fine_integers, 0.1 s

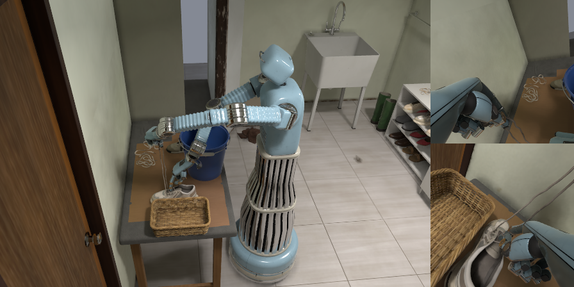R 531 132 124, -37 0 -93, 93 -5 -37, 0, tips 34 119 86, 32 167 127, 6 63 69, -9 58 63, -21 58 57. L 634 149 402, -25 -4 -97, -66 73 14, 0, tips 16 -85 124, 18 -93 128, 6 -70 80, -10 -65 57, -22 -62 51. Camera 526 1556 1477, -9 -79 -61, -99 10 1
53070,13169,12385,-20691,-19603,4012,0,3441,11896,8611,3168,16693,12718,606,6281,6851,-905,5844,6302,-2149,5763,5706,63366,14915,40217,10595,-26948,-790,0,1595,-8458,12450,1849,-9303,12825,618,-7019,8016,-1001,-6504,5735,-2198,-6238,5074

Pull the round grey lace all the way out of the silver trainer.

53082,13163,11450,-20698,-19604,3983,0,3484,11933,8651,3163,16636,12724,607,6292,6850,-920,5829,6327,-2111,5763,5683,63369,14913,40212,10595,-26955,-787,0,1858,-10450,11472,2242,-7134,11859,682,-6959,7648,-1036,-6544,5728,-2083,-6209,5116
